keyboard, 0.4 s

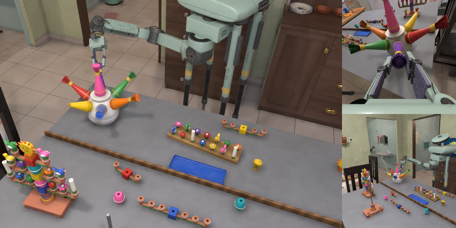R -355 885 1394, 14 54 -83, -98 21 -2, 32. Base. Camera 1085, 2 66 75, 100 -3 0

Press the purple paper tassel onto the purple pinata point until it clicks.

> d1 f4 s7 x5
